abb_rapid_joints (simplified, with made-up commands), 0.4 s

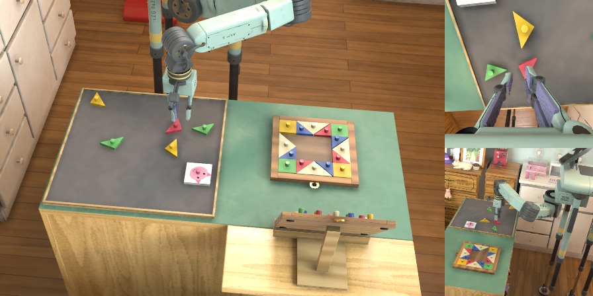R joints -70 108 78 127 69 89 -54, 592 18 815, 0 1 -100, -8 -100 -1, 24. Torso joints 524. Base. Camera 1782 208 2022, -66 -4 -75, -9 100 3
MoveAbsJ [-69.6,107.9,78.5,127.0,69.1,88.5,-54.2], v10, fine, tool0;
g_MoveTo 23.9;
Set_torso [523.9];
Set_base [0.0,0.0,0.0];

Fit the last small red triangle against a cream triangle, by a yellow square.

MoveAbsJ [-67.1,107.5,80.7,127.5,70.7,86.5,-56.8], v60, fine, tool0;
Set_base [-0.1,0.2,0.0];
